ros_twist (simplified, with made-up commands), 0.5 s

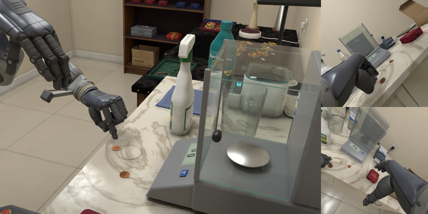R 535 -213 270, 0 0 -100, 100 0 0, 96, tips 15 -12 123, 21 106 124, 4 106 125, -13 107 122, -28 104 102. L 586 -13 39, 57 -27 -78, -70 33 -63, 0, tips 21 -44 80, 18 -48 125, 6 -44 75, -10 -40 66, -22 -38 59. Camera 914 -673 488, -27 85 -45, 95 32 4

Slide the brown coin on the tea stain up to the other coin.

right_twist: {linear: {x: 0.000, y: 0.000, z: 0.000}, angular: {x: 0.00, y: 0.00, z: 0.00}}
right_gripper: {position: 0.096}
right_thumb: {thumb_x: 0.000, thumb_y: 0.000, thumb_z: 0.000}
right_index: {index_x: 0.000, index_y: 0.000, index_z: 0.000}
right_middle: {middle_x: 0.000, middle_y: 0.000, middle_z: 0.000}
right_ring: {ring_x: 0.000, ring_y: 0.000, ring_z: 0.000}
right_little: {little_x: 0.000, little_y: 0.000, little_z: 0.000}
left_twist: {linear: {x: 0.000, y: -0.002, z: -0.059}, angular: {x: 0.00, y: 0.00, z: 0.00}}
left_gripper: {position: 0.000}
left_thumb: {thumb_x: 0.000, thumb_y: 0.000, thumb_z: 0.000}
left_index: {index_x: 0.000, index_y: 0.000, index_z: 0.000}
left_middle: {middle_x: 0.000, middle_y: 0.000, middle_z: 0.000}
left_ring: {ring_x: 0.000, ring_y: 0.000, ring_z: 0.000}
left_little: {little_x: 0.000, little_y: 0.000, little_z: 0.000}
